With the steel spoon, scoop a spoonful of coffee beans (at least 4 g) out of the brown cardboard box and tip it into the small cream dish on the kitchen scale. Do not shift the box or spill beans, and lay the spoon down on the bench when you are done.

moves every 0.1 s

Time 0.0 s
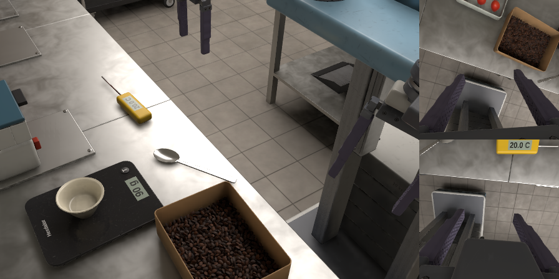C542 R491624467500600500448500585080e527496473 L549612350471596493418479554080e596491385

hold
L499501502500501500500
L497502505501503500500
L494504512503506500500
L491507519505510501495
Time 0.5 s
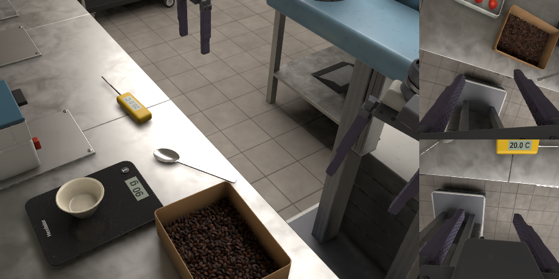C542 R491624467500600500448500585080e527496473 L548613351471596495420479556080e595492385

L487510526507513501500
L483512532508516502500
L481512536508518503500
L480512538508519505495
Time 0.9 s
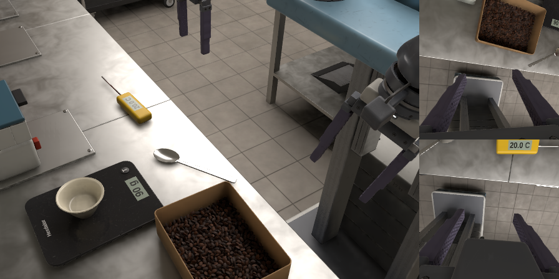C542 R491624467500600500448500585080e527496473 L543617362470595509431472567075e590493382

L479511538508520506500
L478510538508519507500
L477509538508519508500
L477509538507519509495
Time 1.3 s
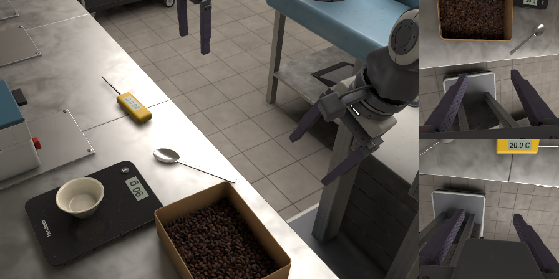C542 R491624467500600500448500585080e527496473 L536621375467591525451461578070e582496378

L476508538506519511500
L475508537505518512497
L475508535503517513500
L474508533502517514497
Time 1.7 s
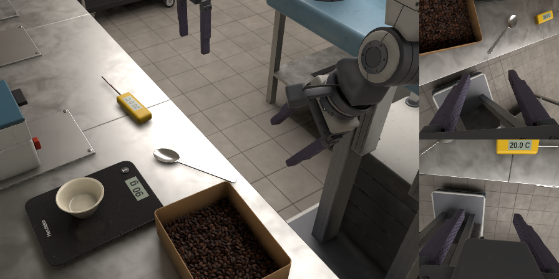C542 R491624467500600500448500585080e527496473 L528623387463585537471452583062e572501377

L474509532500516515500
L474509530499515516497
L475511527498514517500
L475511524496513517497
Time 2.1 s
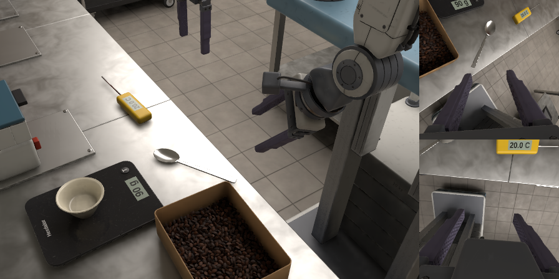C542 R491624467500600500448500585080e527496473 L518627399456577546500449586056e562507377

L476513521493512517500
L477514519491512517497
L479516516489511516500
L480517513488510516500
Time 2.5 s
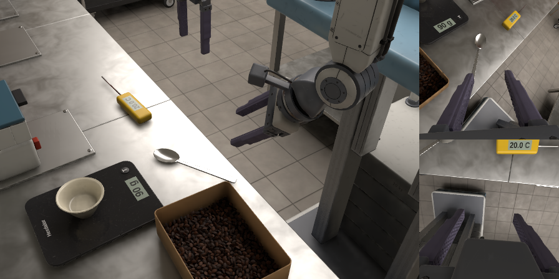C542 R491624467500600500448500585080e527496473 L510632406447571546522459588050e552514380

L482518510486509515500
L485519507485508514495
L487520504483508512500
L489521502483507511500
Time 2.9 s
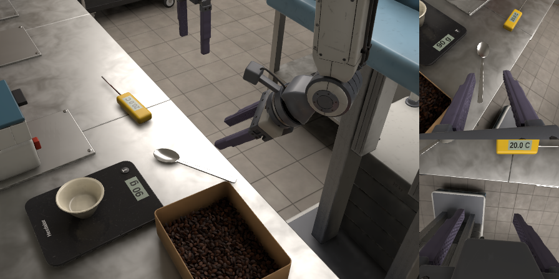C542 R491624467500600500448500585080e527496473 L505639409440569540536479591045e544521384

L489523501485506509500
L489527502487505507500
L488529503491504505500
L489530504495502503500
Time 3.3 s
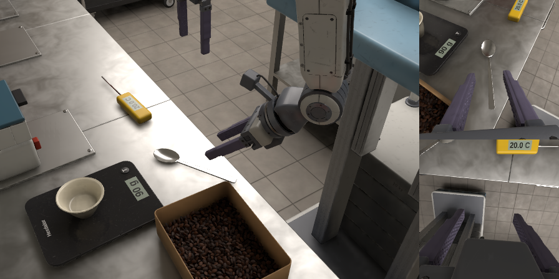C542 R491624467500600500448500585080e527496473 L501648410436569533544498590045e537530388

L491526504
L493519503
L496511502
hold
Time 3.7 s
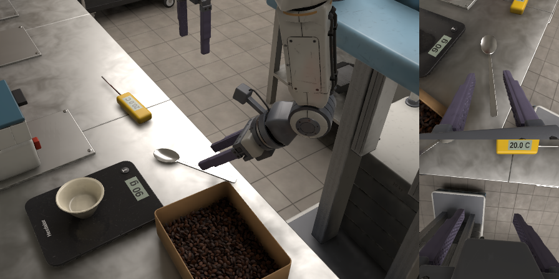C542 R491624467500600500448500585080e527496473 L498655411435569532544500590045e533538390

hold
hold
L498504501499500500494
L495510503499500499483
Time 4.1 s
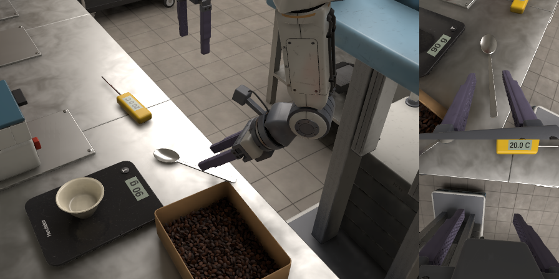C542 R491624467500600500448500585080e527496473 L498656411435569532544500590039e532539390

L492517505
L491521506499500498497
L492520504
L495517503
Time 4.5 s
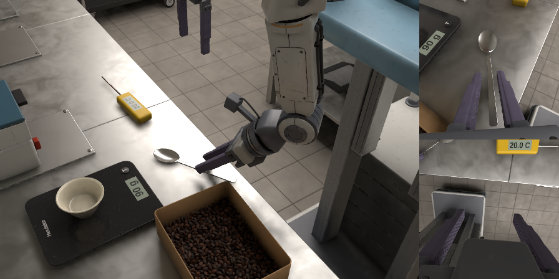C542 R491624467500600500448500585080e527496473 L495662413436570531544500590025e530544393

L498512501
L500508501
hold
hold
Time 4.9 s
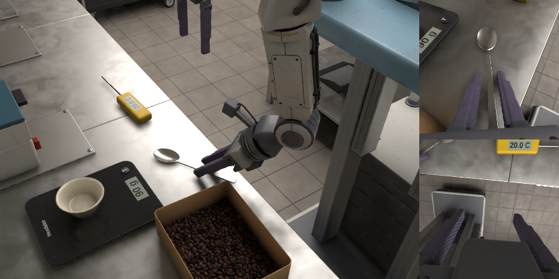C542 R491624467500600500448500585080e527496473 L494665413436570531544500590025e529547393

L500504500500500499475
hold
hold
hold
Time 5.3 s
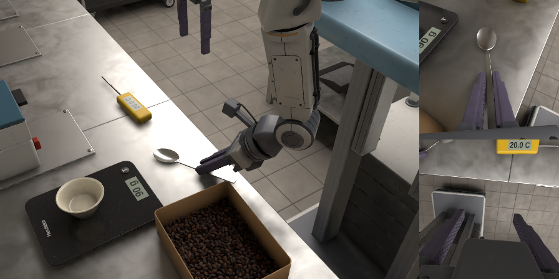C542 R491624468500600500448500585080e527496473 L494665413436570532544500590011e529547393

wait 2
L500500500
L500495500
L501485499
L501472497499500499500
L503462493499500497500
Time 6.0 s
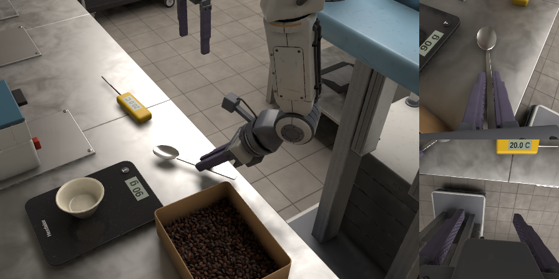C542 R491624467500600500448500585080e527496473 L495661413437571531544500590011e531542393

L504456488498500495500
L508454480497500493500
L511456473496501492500
L514462464495501490500
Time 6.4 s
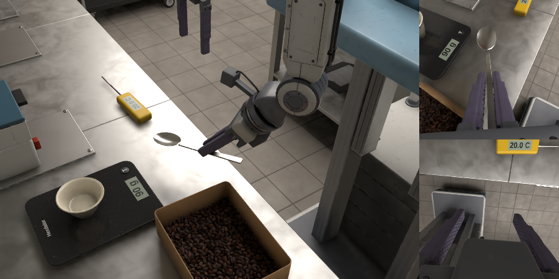C542 R491624467500600500448500585080e527496473 L497645407442577529544500590011e541523390

L517468456495501490500
L519475451495501489500
L520480448495501489500
L518485448495501490500
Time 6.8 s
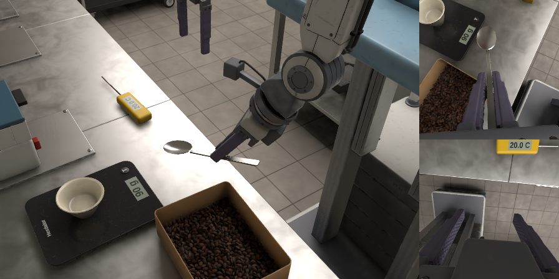C542 R491624467500600500448500585080e527496473 L503636391453585525546499589011e554511382

L518488449495501491500
L517491452495501491500
L517492453495501491500
L518494451495501491500
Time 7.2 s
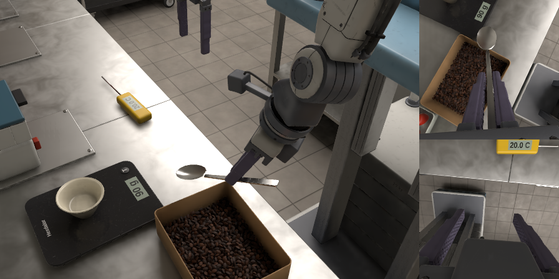C542 R491624467500600500448500585080e527496473 L508632374463590520547499589011e561508375

L519496448495501491500
L520498446495501491500
L520499446495501491500
L519500447495501491500
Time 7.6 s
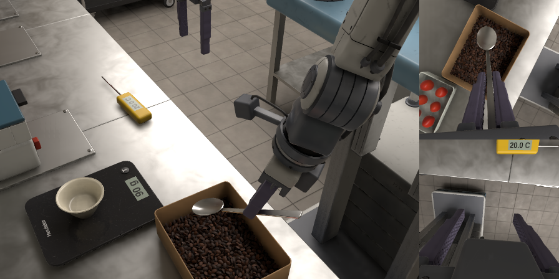C542 R491624467500600500448500585080e527496473 L515631355472595515547499588011e565508368

L518501452495500492500
L514501463496500493500
L510500475
L505500487
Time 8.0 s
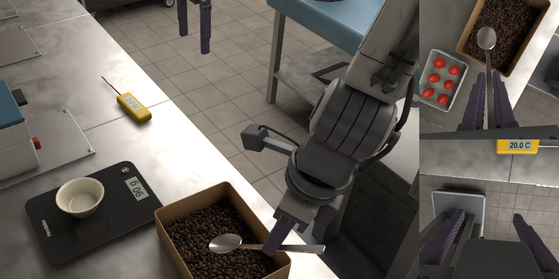C542 R491624467500600500448500585080e527496473 L520631341480597511548500588011e566510363

L502500494499500499500
hold
hold
hold
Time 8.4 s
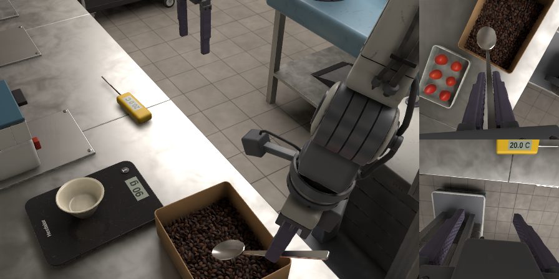C542 R491624467500600500448500585080e527496473 L520631340481598510547500588011e566510363

L499505501499500498500
L497511501498500496500
L494521501497500493500
L492528501496500492500
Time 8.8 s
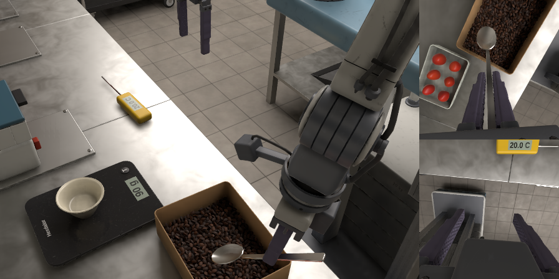C542 R491624467500600500448500585080e527496473 L519634340486599508548500588011e563513362

L491530503
L491528505
L490524508501500502500
L488520511503500506500
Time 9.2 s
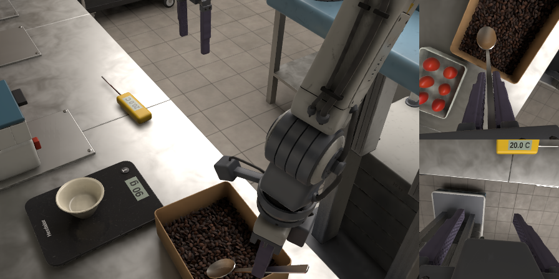C542 R491624467500600500448500585080e527496473 L516644341490599506548499588011e556520361

L487517515505500510500
L487514518506500512500
L487512519506500513500
L488510520506500512500
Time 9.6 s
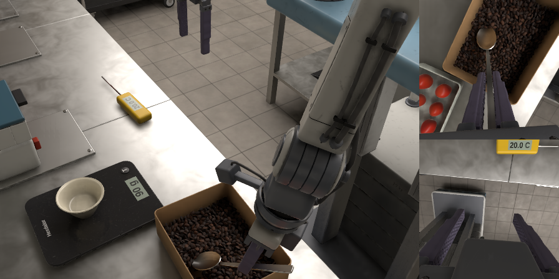C542 R491624467500600500448500585080e527496473 L512649347480597512548499588011e554523360

L488509520506500511500
L489509520505500509500
L490508519505500509500
L491508518504500509500
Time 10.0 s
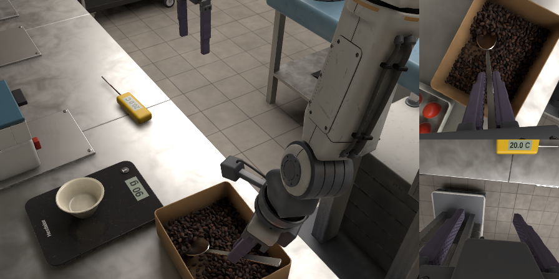C542 R491624467500600500448500585080e527496473 L508653354467592519548499588011e552526359

L493508515505501509500
L494509512505501510500
L497510508505500510500
L498510505505500510500
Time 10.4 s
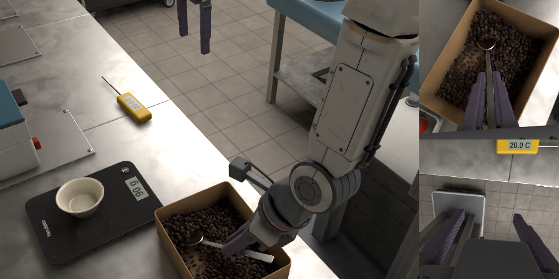C542 R491624467500600500448500585080e527496473 L506656359457587524548499588011e550530356

L500510502505500510500
L500510501505500510500
L501510500505500510500
L501509500505500509500
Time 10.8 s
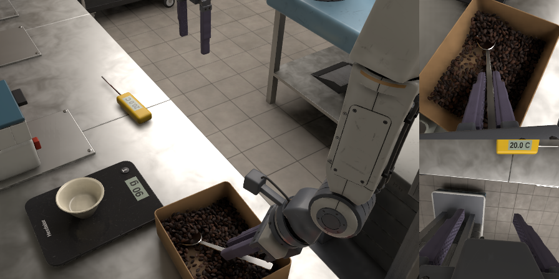C542 R491624467500600500448500585080e527496473 L506660360447579529548500588011e551537350

L502504500504500508500
L502499500503500507500
L503493499502500505500
L504489499
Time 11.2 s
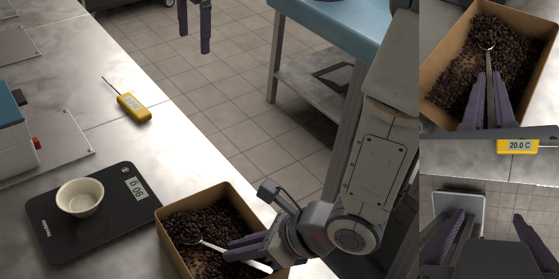C542 R491624467500600500448500585080e527496473 L507660360440573533548500588011e552541346

L505486498
L505485498
L504484499500500499500
L504483499
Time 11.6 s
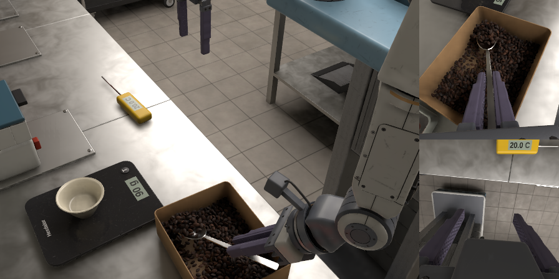C542 R491624467500600500448500585080e527496473 L508655359440573533548500588011e555536346

L503482499
L504482498
L506484497501500502500
L509487496502500503500
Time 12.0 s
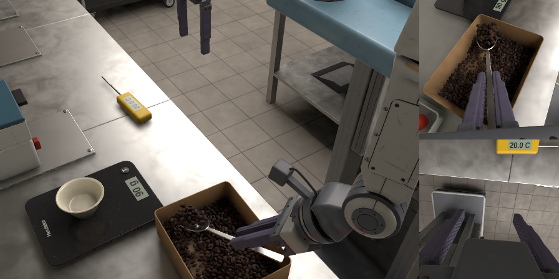C542 R491624467500600500448500585080e527496473 L510649358440573533548500588011e558531347

L509491495502500503500
L507494496
L504497498501500501500
L502498499500500501500
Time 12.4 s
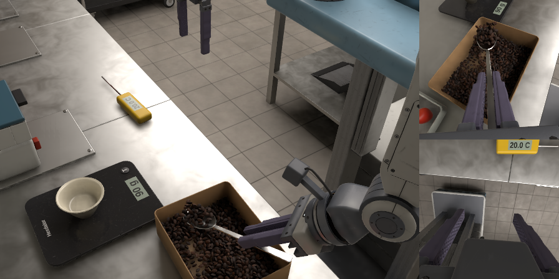C542 R491624467500600500448500585080e527496473 L512647357438571534548499588011e561529345

hold
L500500500
hold
L499500500
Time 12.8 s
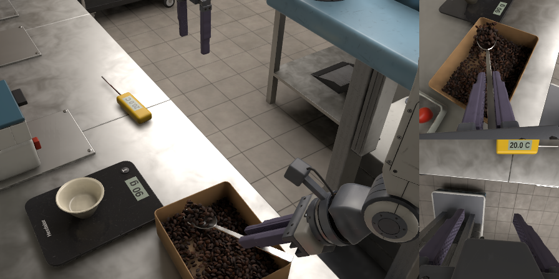C542 R491624467500600500448500585080e527496473 L512647357438570534548500588011e561530345

L498500501
L496499501
L492500502
L488499503
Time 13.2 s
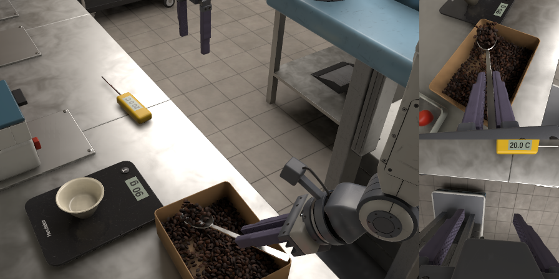C542 R491624467500600500448500585080e527496473 L510647357438570534548500588011e560530346

L484500505
L480500507
L474500508
L470499509
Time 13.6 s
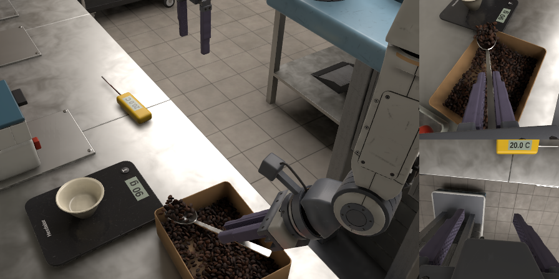C542 R491624467500600500448500585080e527496473 L503647360438570534548500588011e556530349

L465499510
L462499512
L459499512
L459499512
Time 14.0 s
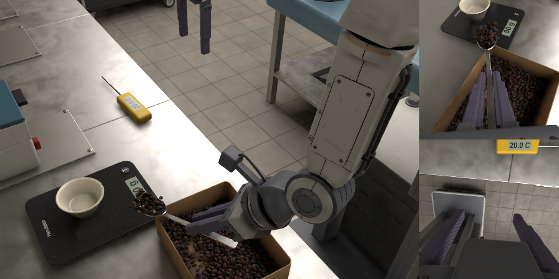C542 R491624467500600500448500585080e527496473 L490647364438570534548500588011e550532355

L459499512
L460499512
L462499512
L465499511
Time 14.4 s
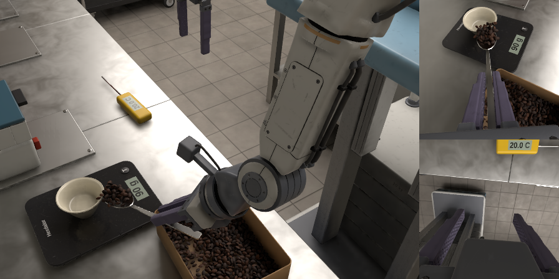C542 R491624467500600500448500585080e527496473 L476646368438570534548500588011e544535361

L469500509
L473499507
L479499506
L484499505
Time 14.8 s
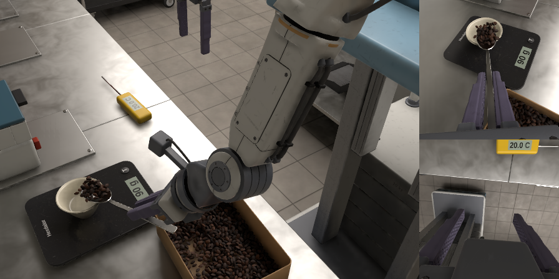C542 R491624467500600500448500585080e527496473 L467646371438570534548500588011e540538365

L488500504
L492499502
L496500501
hold
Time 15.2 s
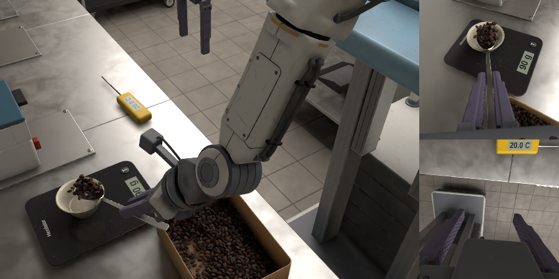C542 R491624467500600500448500585080e527496473 L464646372438570534548500588011e539539366

hold
hold
L500499499500500499500
L500498498499500497500
L500496498497500494500
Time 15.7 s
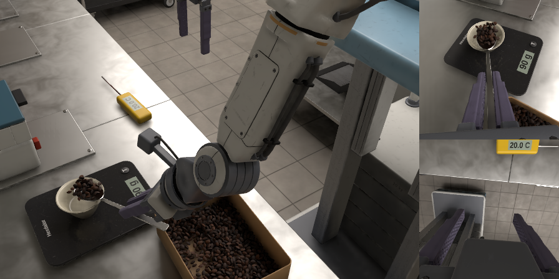C542 R491624467500600500448500585080e527496473 L464646371439572534548499588011e539539366

L501494499495500491500
L500492500494501489500
L499491500493500487500
L498490499493500486500
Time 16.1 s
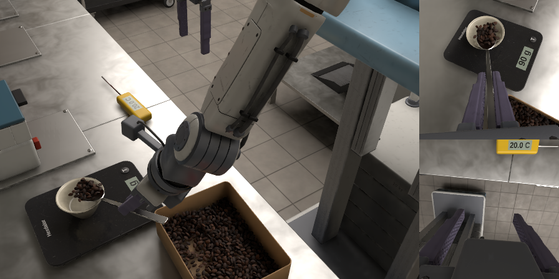C542 R491624467500600500448500585080e527496473 L464644371450582528548499588011e539535370

L498490500493500486500
L498490500492500486500
L498490501492500486500
L497489501491500485500
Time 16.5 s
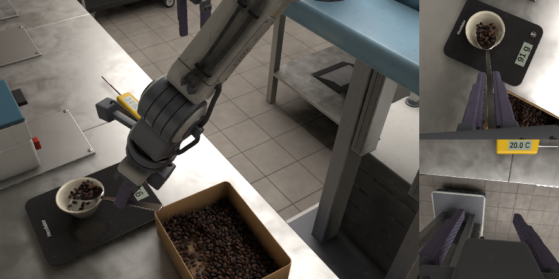C542 R491624467500600500448500585080e527496473 L463640372465591520549499587011e539533375

L497489501491499484500
L496489501491499484500
L496489501492499485500
L497491501494500488500
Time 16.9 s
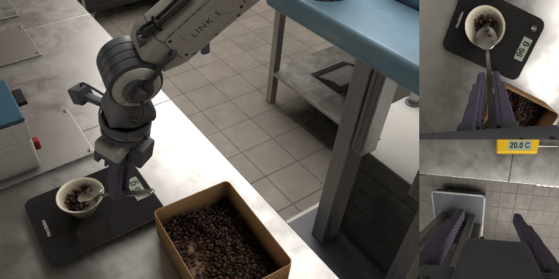C542 R491624467500600500448500585080e527496473 L462636372482598510548499588011e535536380

L498493501496500492500
L499497501497500496500
hold
hold
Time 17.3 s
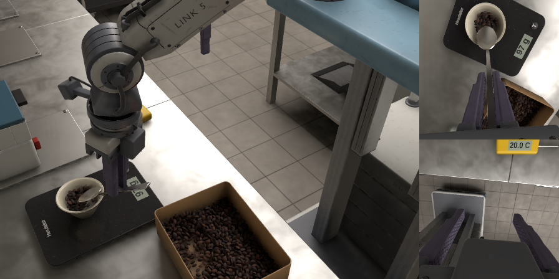C542 R491624467500600500448500585080e527496473 L461635372487599507548500588011e534539382

hold
hold
L500499500
L500498500501500500500
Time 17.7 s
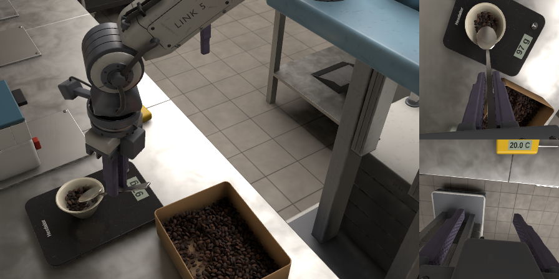C542 R491624467500600500448500585080e527496473 L461635372487599507548500588011e534539382

L501494500502500502500
L504490501503500506500
L511487507506500511500
L518488516508499514500
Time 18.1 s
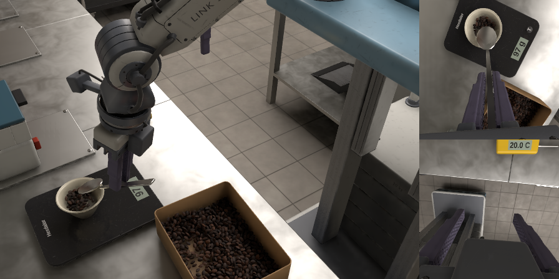C542 R491624467500600500448500585080e527496473 L463632374479597512548500588011e537533381

L525494527509499515500
L528501534508499515500
L527507534506499513500
L524510530505499510500
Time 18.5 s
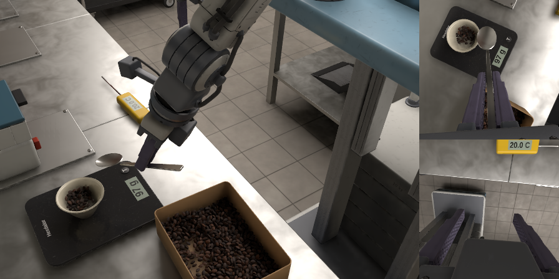C542 R491624467500600500448500585080e527496473 L472632385462590520547500588011e544521383

L520510526504499508500
L517509523504499507500
L515509522503499506500
L515509522503499506500
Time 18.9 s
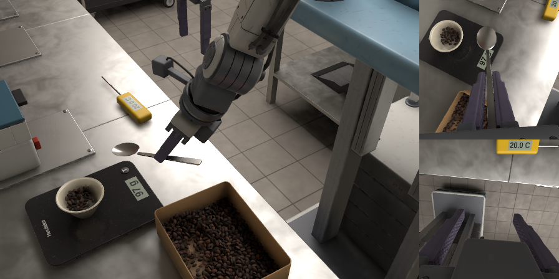C542 R491624467500600500448500585080e527496473 L479636393455586524546499589011e546519385

L515510524504500507500
L517511526504500508500
L519517530505499510500
L521524533505499511500
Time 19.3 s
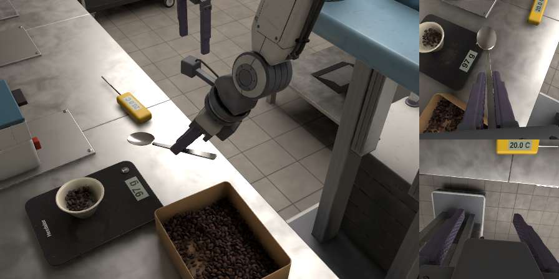C542 R491624467500600500448500585080e527496473 L485641403447580529546499589011e544520388

L521534533504499511500
L519540530504499510500
L515544525503499508500
L512543518502499506500
